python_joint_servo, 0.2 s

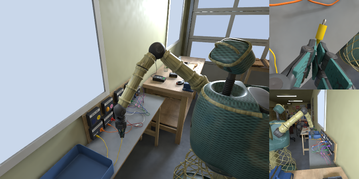R joints 131 -3 35 103 -42 -42 137, 675 84 106, 0 -4 -100, -97 -23 1, 5. Torso joints 622. Base. Camera 325 843 942, 27 -84 -48, -96 -29 -2
arm.servo_j([2.283, -0.045, 0.613, 1.793, -0.729, -0.738, 2.391])
arm.gripper.move(0.005)
torso.move(0.622)
base.move(0.000, 0.000, 0.000)

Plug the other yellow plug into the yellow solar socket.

arm.servo_j([2.264, 0.009, 0.674, 1.753, -0.796, -0.821, 2.155])
arm.gripper.move(0.000)
